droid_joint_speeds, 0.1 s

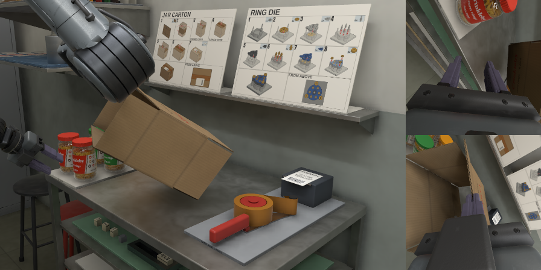R joints 31 36 -76 123 21 -58 -18, 468 -5 386, 77 38 -51, 62 -29 73, 3. L joints 12 44 -99 98 60 -37 -70, 319 208 118, 77 -3 -64, 54 -50 68, 47. Torso joints 728. Base. Camera -104 -958 525, 64 72 -26, 75 -66 1

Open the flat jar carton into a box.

[-0.25, -0.31, 0.77, -0.11, -0.79, -0.40, 0.68, 1.00, 0.23, 0.45, -0.05, 0.52, -0.18, -0.18, -0.63, 0.50, 0.000, 0.000, 0.000, 0.00]
